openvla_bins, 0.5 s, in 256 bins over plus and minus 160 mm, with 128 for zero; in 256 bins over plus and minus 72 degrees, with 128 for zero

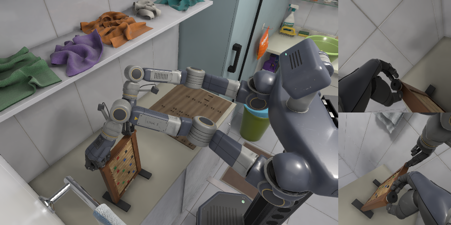R -165 68 945, 0 71 70, -33 66 -67, 34, tips 15 22 124, 24 71 125, 7 71 125, -10 40 62, -22 40 55. L -257 186 827, 0 71 70, 76 -45 47, 33, tips 15 -23 124, 24 -71 125, 6 -71 125, -10 -40 62, -22 -40 56. Base. Camera 1852, 0 -71 -70

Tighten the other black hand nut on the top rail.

128 128 128 129 127 128 90 128 128 128 128 128 128 128 128 128 128 128 131 129 128 130 128 128 128 128 128 128 90 128 128 128 128 128 128 128 128 128 128 128 131 128 128 129 128 128 128
